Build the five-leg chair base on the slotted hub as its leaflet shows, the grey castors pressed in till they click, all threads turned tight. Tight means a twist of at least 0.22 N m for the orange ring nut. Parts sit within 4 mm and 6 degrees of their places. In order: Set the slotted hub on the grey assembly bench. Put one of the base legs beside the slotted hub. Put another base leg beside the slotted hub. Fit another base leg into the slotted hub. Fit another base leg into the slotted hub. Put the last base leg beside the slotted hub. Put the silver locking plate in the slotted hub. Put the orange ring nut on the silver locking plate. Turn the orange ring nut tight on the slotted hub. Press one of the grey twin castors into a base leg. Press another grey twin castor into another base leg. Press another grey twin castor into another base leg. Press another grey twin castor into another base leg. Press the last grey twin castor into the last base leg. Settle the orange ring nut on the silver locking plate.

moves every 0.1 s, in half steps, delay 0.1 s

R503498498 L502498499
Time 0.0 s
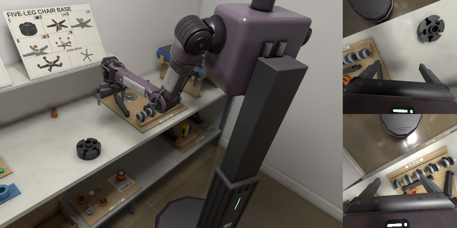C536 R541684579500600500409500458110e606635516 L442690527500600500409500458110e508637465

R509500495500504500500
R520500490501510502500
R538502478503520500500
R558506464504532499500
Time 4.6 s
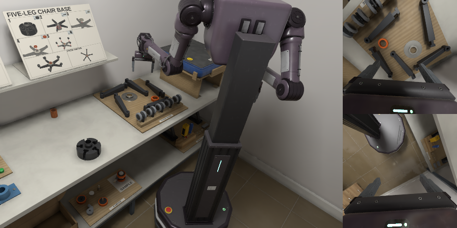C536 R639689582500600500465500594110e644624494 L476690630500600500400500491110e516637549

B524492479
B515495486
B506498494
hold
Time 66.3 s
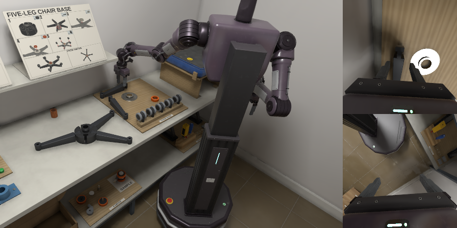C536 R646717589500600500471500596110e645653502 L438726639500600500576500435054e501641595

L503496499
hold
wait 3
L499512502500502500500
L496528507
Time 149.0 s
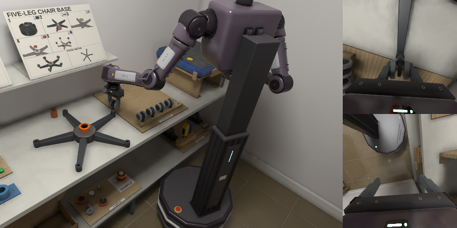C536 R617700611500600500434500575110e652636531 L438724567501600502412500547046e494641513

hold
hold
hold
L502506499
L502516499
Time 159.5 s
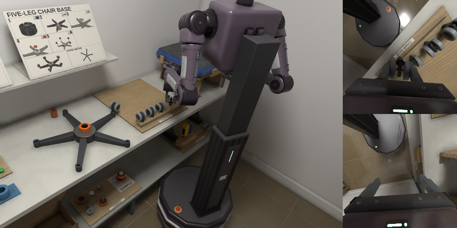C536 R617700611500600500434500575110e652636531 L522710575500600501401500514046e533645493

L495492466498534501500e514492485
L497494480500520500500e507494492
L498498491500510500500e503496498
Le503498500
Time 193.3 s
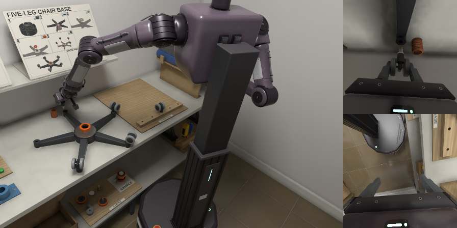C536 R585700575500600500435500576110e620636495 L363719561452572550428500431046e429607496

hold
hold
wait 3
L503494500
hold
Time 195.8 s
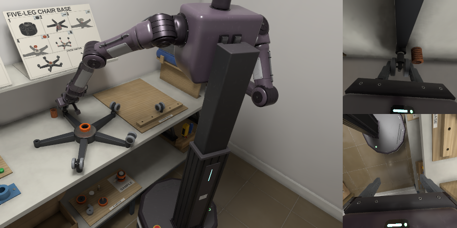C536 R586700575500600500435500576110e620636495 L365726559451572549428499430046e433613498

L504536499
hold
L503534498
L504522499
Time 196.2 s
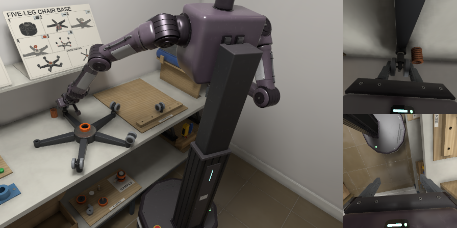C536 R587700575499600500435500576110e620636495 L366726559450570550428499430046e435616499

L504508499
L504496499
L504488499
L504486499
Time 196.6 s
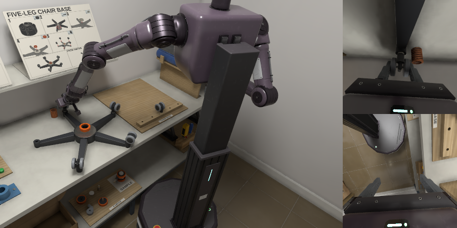C536 R585700576500600500435500576110e620636495 L366726559451571550428499430046e433613497

hold
hold
hold
L502494499
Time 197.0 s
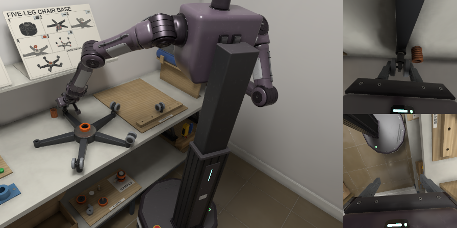C536 R585700575500600500435500576110e620636495 L366725559451571550428499430046e432611496

L502494499498500497516
L502500499
L503504500
L504502499
L504500499
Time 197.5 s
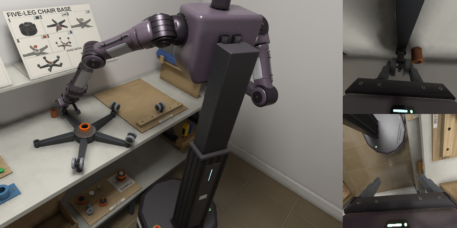C536 R585700575500600500435500576110e620636495 L366725559451572550428500430053e432612497

hold
hold
hold
hold
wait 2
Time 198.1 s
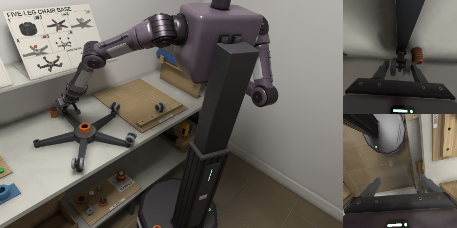C536 R585700575500600500435500576110e620636495 L366726559452573549428499430062e432612497

L503480498e489480499
L503462498500500503503e479460489
L507450499e474452480
L520448503499500498500
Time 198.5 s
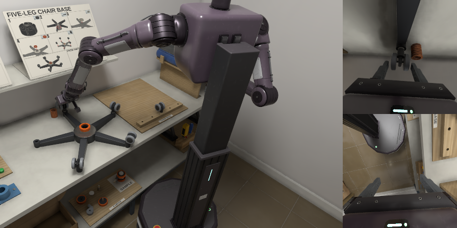C536 R585700575500600500435500576110e620636495 L366721559451572549428498430062e430608496

L549454508
L585466512496500498500
L612474517495498496500
L627478520496498495500e494478489
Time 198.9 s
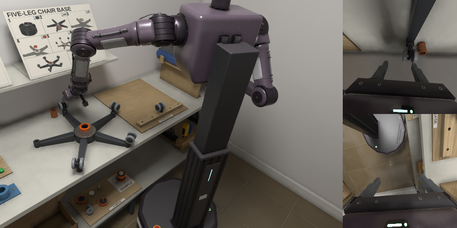C536 R585700575500600500435500576110e620636495 L379712561452574547429498430065e425597488

L633486521495498494500e497488502
L634492523492498493500e500498513
L633494521492500493500e502508522
L634496520494500492500e505514529
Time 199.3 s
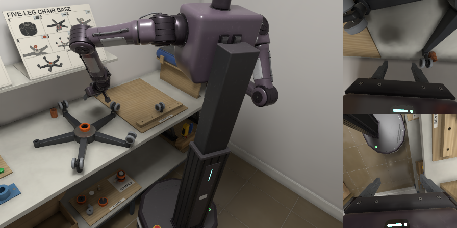C536 R585700575500600500435500576110e620636495 L408709566455578543430498429065e424594487

L634498520494498492500e508522537
L634500523494498492500e513530546
L633500521494500492500e518536549
L633500521495498491500e525544552
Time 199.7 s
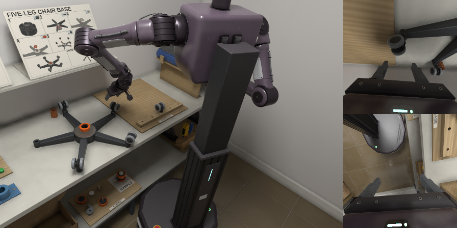C536 R585700575500600500435500576110e620636495 L438709570459583539430499428065e426598495

L633502521495498491500e533552556
L633502521494500492500e543560555
L636502522494500492500e557576544
L633504521494498492500e570596522
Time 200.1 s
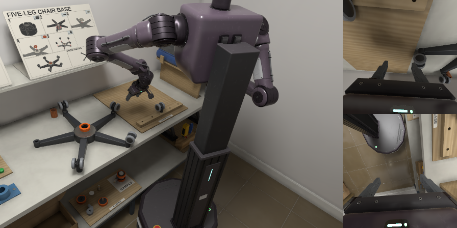C536 R585700575500600500435500576110e620636495 L467710576465587535431501428065e433609507

L632508520495498494500e585602508
L625514517494498495500e593590509
L608518515494498495500
L588518513495498496500
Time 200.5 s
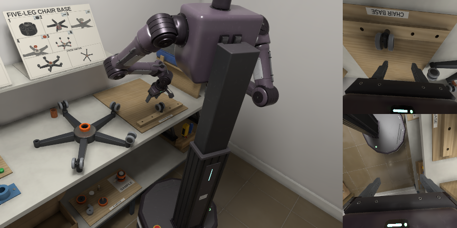C536 R586700575500600500435500576110e620636495 L495712580468590530432501427065e451630510

L559514510498500497500
L535510506498500497500
L513504500
L503500498
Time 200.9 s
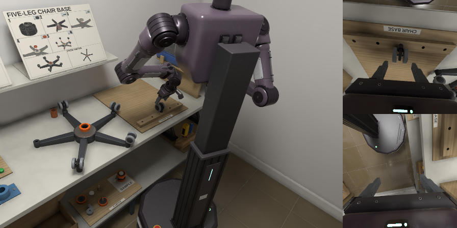C536 R586700576500600500435500576110e620636495 L507715582470592527432500426065e463637514

hold
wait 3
L499500498
hold
L498500497
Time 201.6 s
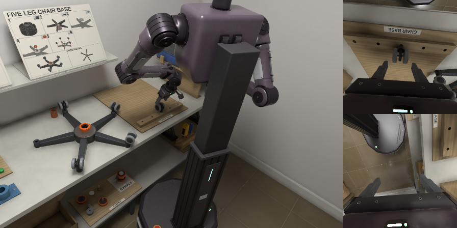C536 R586700575500600500435500576110e620636495 L507716582470592527432500426065e463637514

L499500498
hold
hold
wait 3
L500512497
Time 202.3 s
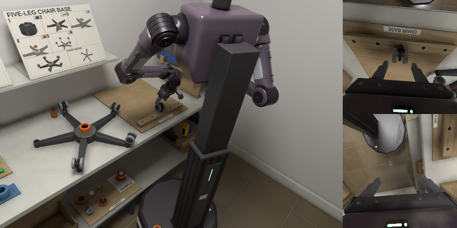C536 R586700575500600500435500576110e620636495 L507716582470592527432500426065e463637514

L500526497500502500500
L503540498
L502546499e504490525
L500536497
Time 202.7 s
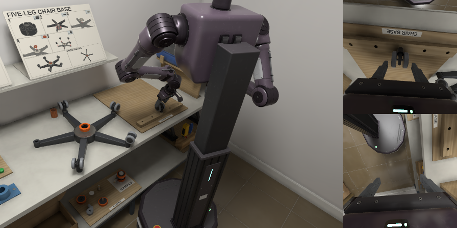C536 R586700575500600500435500576110e620636495 L507721582470592527432500427065e463636517

L499522498
L500512497
hold
hold
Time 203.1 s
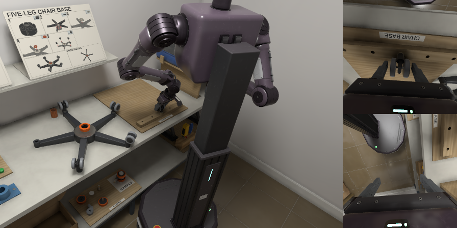C536 R586700575500600500435500576110e620636495 L507727582470591527432500427065e464635519

L500498497501500502460
L499498498501500502460
L500498500502500499460
hold
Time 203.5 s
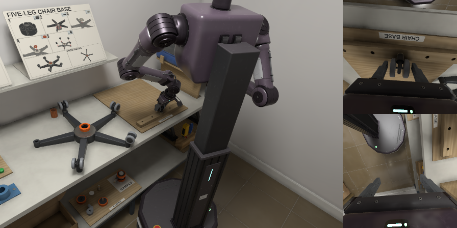C536 R586700575500600500435500576110e620636495 L507727582470591528432500427065e464635520

L500500497500500500500
hold
hold
L500498497500500500460
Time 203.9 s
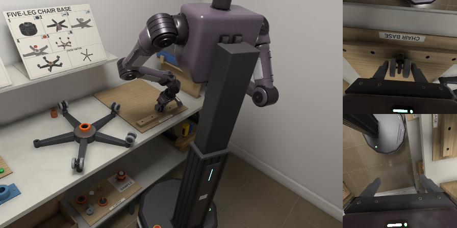C536 R586700575500600500435500576110e620636495 L507728582470591528432500427055e464635519

L500498497500500500490
L500498497500500500490
L500498497500500500490
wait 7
L502498496
hold
hold
L502482496
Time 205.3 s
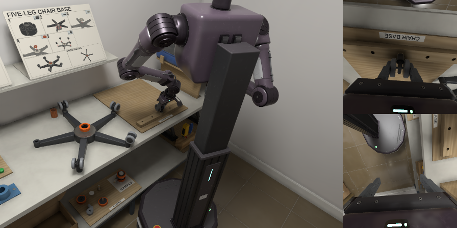C536 R586700575500600500435500576110e620636495 L507727582470591528432500427046e464635519

L499464496
L484460489500498500500
L463464478500492500500
L428470462501484502500e452490451
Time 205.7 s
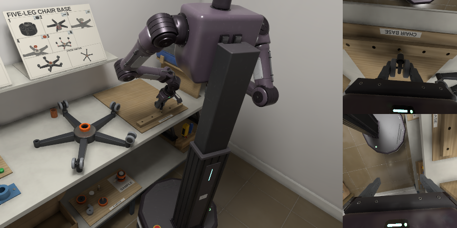C536 R586700575500600500435500576110e620636495 L505721580470591528433500426046e461635516

L400478449503480500500e438482429
L383482441503478500500
L377484436504476502500
L375484437504474502500
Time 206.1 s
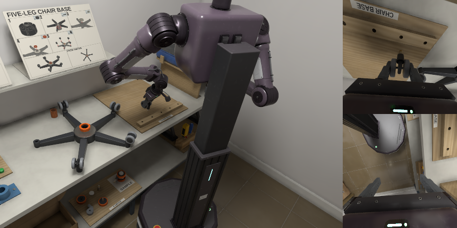C536 R586700575500600500435500576110e620636495 L482716569466591524445501416046e449631501

L377484436503474500500
L380486436501474502500
L380486436502474503500
L380488436502474503500
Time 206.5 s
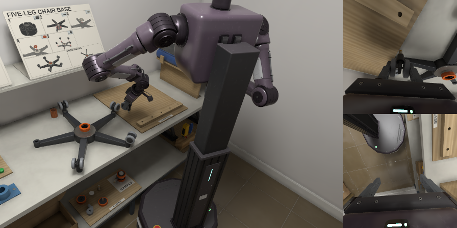C536 R585700575500600500435500576110e620636495 L455713555461590519463503407046e437620484

L380488436501474502500
L380488433501474502500
L381490431501474502500e479440463
L383492431501474502500e484444472
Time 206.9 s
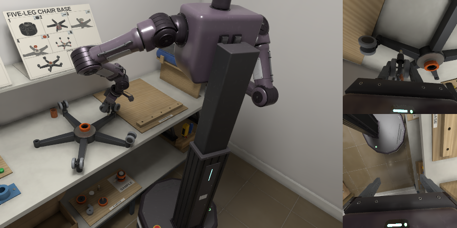C536 R585700575500600500435500576110e620636495 L427711540456589512482504402046e431607471

L385494430501474502500
L385498427500474500500
L386500424500474500500
L387502423498474501500
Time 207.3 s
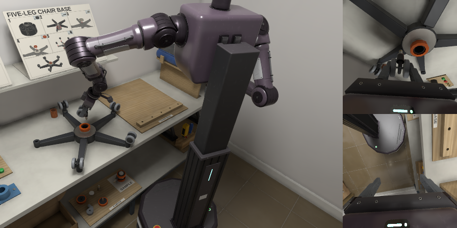C536 R585700575500600500435500576110e620636495 L401710525455589503503505400046e428596465

L393508421497474500500
L396512418499474498500
L397514416499474498500
L398516414498474497500
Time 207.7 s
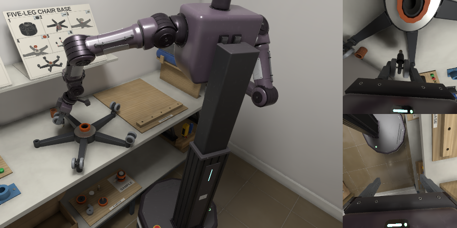C536 R585700575500600500435500576110e620636495 L376713507456590493523503403046e428594464

L404516415498476497500
L418514424498478497500e503538536
L434512437498482497500
L455506459499488498500
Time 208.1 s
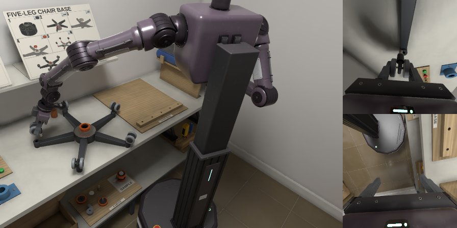C536 R585700575500600500435500576110e620636495 L356717489461591484540501408046e429601469

L476502473500494500500
L491498485
L501496494500498500500
hold
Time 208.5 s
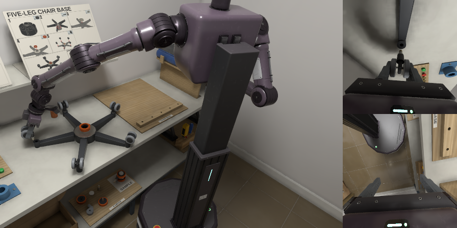C536 R585700575500600500435500576110e620636495 L350718484463591482544500410046e430606474

hold
L502498499
hold
hold
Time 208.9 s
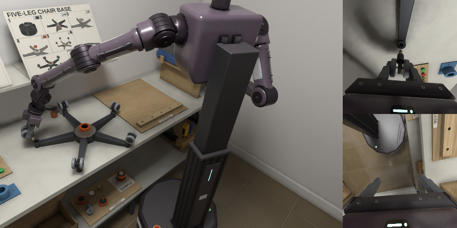C536 R585700575500600500435500576110e620636495 L350718484463591482544500410046e430607475

L503496500
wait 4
L506496501
hold
L504496499
hold
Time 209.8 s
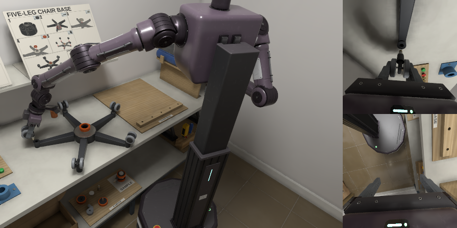C536 R585700575500600500435500576110e620636495 L351718485463591482544500410046e430607475

hold
L511502501
L518510504
L518516504
L512516503
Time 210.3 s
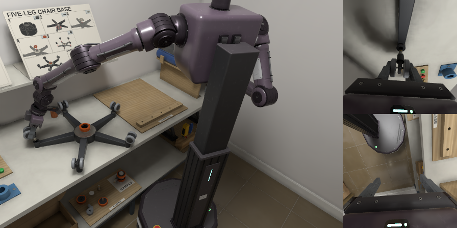C536 R585700575500600500435500576110e620636495 L353720485463591482544500410046e430607474

L507514499498500501500
L503512500
hold
L504500502
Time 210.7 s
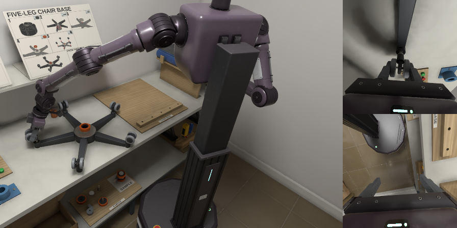C536 R585700575500600500435500576110e620636495 L353724485463591481544500410046e431610476

hold
L504496499
L504498499
L504506499
L503514500
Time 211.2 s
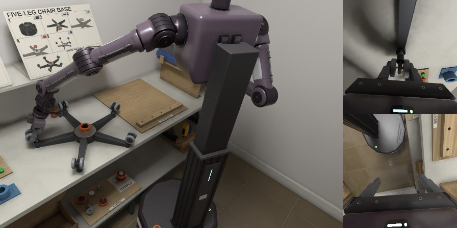C536 R585700575500600500435500576110e620636495 L353724485463591481544500410046e431611476

L503520500
L506528495
L517546487500498497500
L509546493500500497500
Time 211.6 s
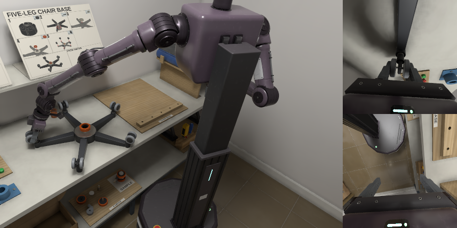C536 R587700575500600500435500576110e620636495 L353727485462591482544501410046e433615481

L504542502499502496500e537546577
hold
L514540495501500494500e501504489
L510524497e480476442
